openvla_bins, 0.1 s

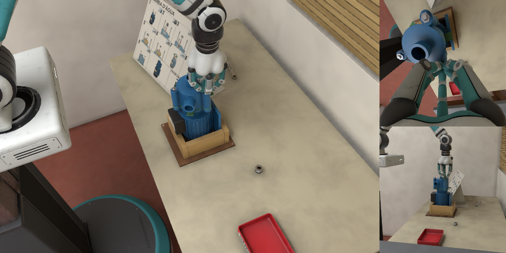R 49 -115 968, 3 58 81, 66 60 -45, 5, tips 0 -10 145, 10 -3 145, 6 9 146, -7 8 146, -11 -4 146. Base. Camera 973, -8 -62 -78

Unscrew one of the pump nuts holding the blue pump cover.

128 128 128 127 105 96 0 128 128 128 128 128 128 128 128 128 128 128 128 128 128 128 128 128 128
